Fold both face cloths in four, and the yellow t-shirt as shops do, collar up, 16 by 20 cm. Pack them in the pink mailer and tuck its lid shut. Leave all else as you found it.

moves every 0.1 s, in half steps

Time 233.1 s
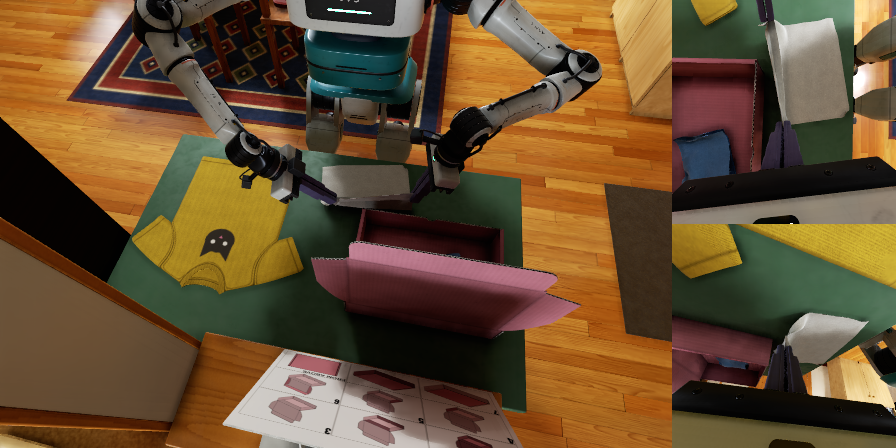C561 R486710383567574499502500600002e401618433 L537710382472596501502500600002e619652423

R496522472 L504512476
R495522478 L504512479
R495518484 L504508486
R496514488 L505506491
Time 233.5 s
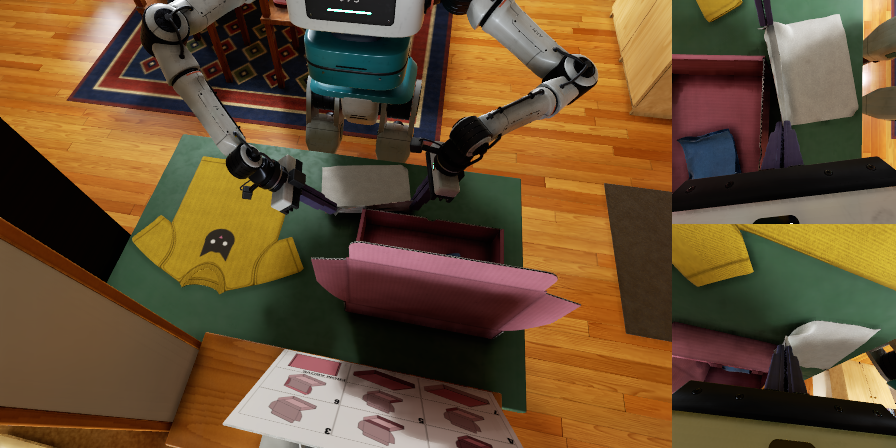C561 R486714378567574499502500600002e404622431 L537712379472596501502500600002e617653421

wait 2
L504502499
hold
L506502501
R495500504 L505500506
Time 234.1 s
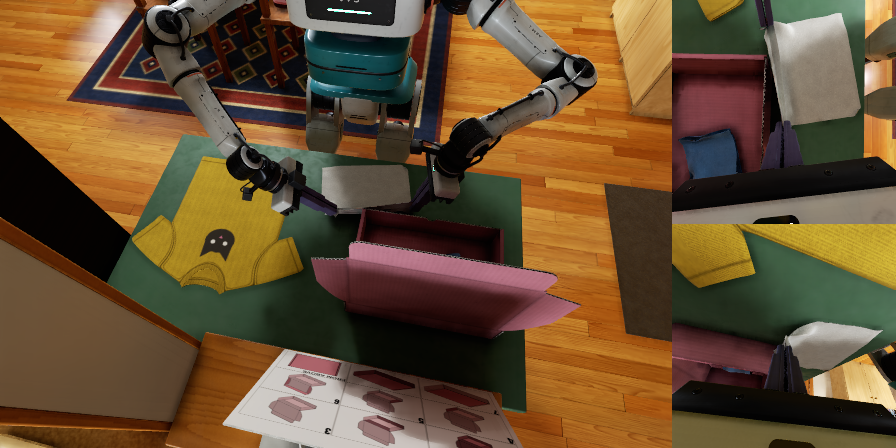C561 R486714378567574499502500600002e404623430 L537712378472596501502500600002e617654421

R496498511 L506498513
R496498518 L507496522
R497496525 L506498531
R497496528 L507498535
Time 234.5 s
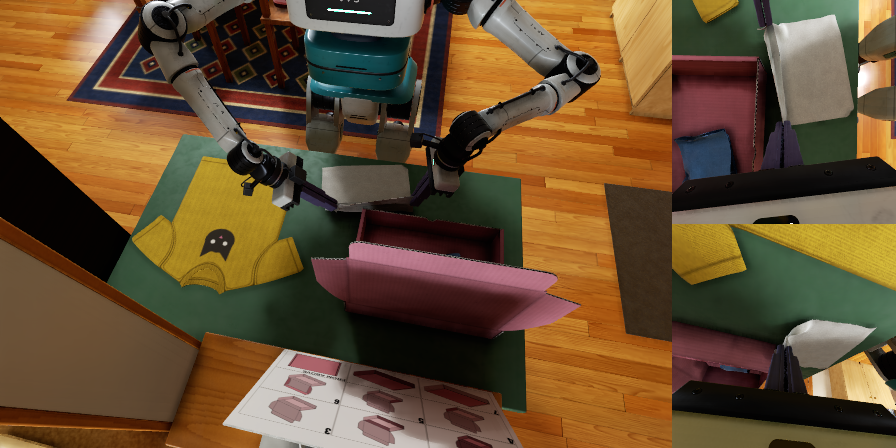C561 R486713382567574499502500600002e402621432 L537712383472596500502500600002e619653423

R497498528 L507498535
R497500528 L506500533
R497500528 L506502533
R495504529 L507504535
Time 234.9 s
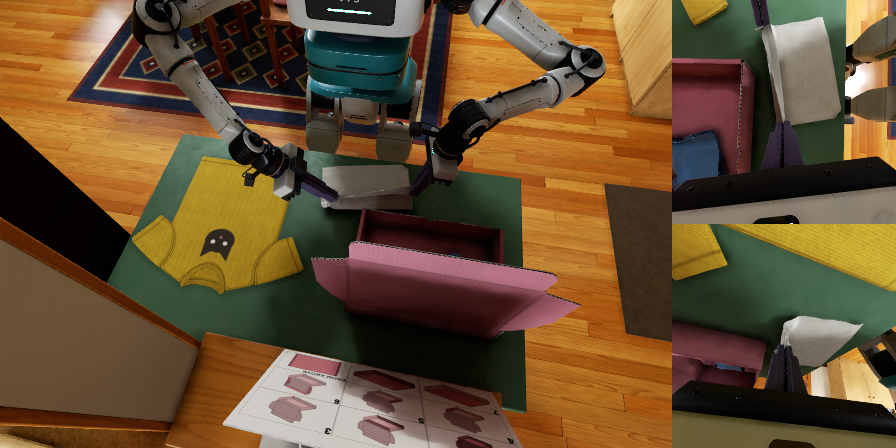C561 R486712387567574499502500600002e400618434 L537711389472596500502500600002e622652426

R495506529 L507508535500500497500
R497508528 L506512533
R497510528 L506514533
R497510528 L506516533
